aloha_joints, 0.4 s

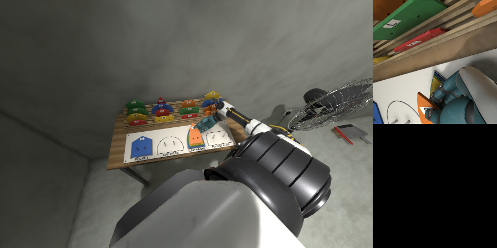R joints -8 50 84 99 -63 60, 369 -361 59, 14 97 -19, 43 -23 -87, 0, tips 16 41 124, 20 55 125, 2 52 125, -12 50 121, -28 50 109. Torso joints 427. Base. Head -37 55. Camera 50 -49 727, 46 -34 -82, -60 -80 0
[-0.146, 0.869, 1.463, 1.727, -1.100, 1.052, 0.00, 0.016, 0.041, 0.124, 0.020, 0.055, 0.125, 0.002, 0.052, 0.125, -0.012, 0.050, 0.121, -0.028, 0.050, 0.109, 0.427, 0.000, 0.000, 0.000, -0.645, 0.953]

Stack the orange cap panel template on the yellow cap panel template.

[-0.176, 0.874, 1.486, 1.731, -1.043, 1.015, 0.00, 0.016, 0.079, 0.102, 0.019, 0.029, 0.112, 0.005, 0.039, 0.117, -0.011, 0.049, 0.120, -0.028, 0.050, 0.109, 0.427, 0.000, 0.000, 0.000, -0.644, 0.953]
